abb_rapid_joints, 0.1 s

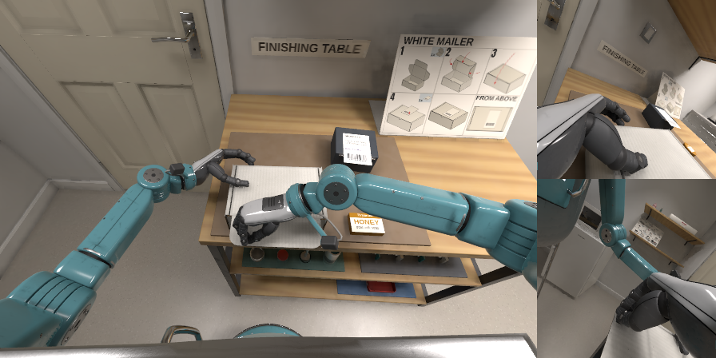R joints 51 33 -78 107 84 -38 -28, 329 38 904, -16 34 -93, 11 94 32, 0, tips 15 42 124, 22 51 126, 4 49 125. L joints 27 18 -27 70 100 -45 -1, 516 45 896, -18 -94 -28, -98 17 6, 61, tips 15 -8 124, 21 -84 125, 4 -84 125. Torso joints 361. Base. Camera 123 -1 1407, 58 -1 -81, -2 -100 0
T_ROB_R: MoveAbsJ [50.8,32.9,-77.7,106.5,84.4,-37.8,-27.8], vmax, fine, tool0;
T_ROB_R: g_MoveTo 0.0;
T_ROB_R: Set_thumb [14.8,41.6,124.2];
T_ROB_R: Set_index [21.6,51.2,125.7];
T_ROB_R: Set_middle [3.7,49.2,124.6];
T_ROB_L: MoveAbsJ [26.9,17.8,-26.7,69.8,99.9,-44.9,-1.2], vmax, fine, tool0;
T_ROB_L: g_MoveTo 61.2;
T_ROB_L: Set_thumb [15.4,-8.1,124.4];
T_ROB_L: Set_index [21.2,-84.2,125.2];
T_ROB_L: Set_middle [4.2,-84.5,125.1];
Set_torso [361.1];
Set_base [0.0,0.0,0.0];

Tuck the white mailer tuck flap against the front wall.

T_ROB_R: MoveAbsJ [47.2,32.4,-80.6,105.2,74.4,-32.7,-29.1], vmax, fine, tool0;
T_ROB_R: Set_thumb [15.7,48.5,121.8];
T_ROB_R: Set_index [20.9,46.0,123.7];
T_ROB_R: Set_middle [4.3,47.8,123.8];
T_ROB_L: MoveAbsJ [26.9,17.5,-26.4,69.0,100.1,-45.0,-2.6], vmax, fine, tool0;
T_ROB_L: g_MoveTo 58.6;
T_ROB_L: Set_thumb [5.4,-10.5,123.5];
T_ROB_L: Set_index [21.3,-84.4,125.2];
T_ROB_L: Set_middle [4.3,-84.7,125.1];
Set_base [0.0,-0.1,0.0];
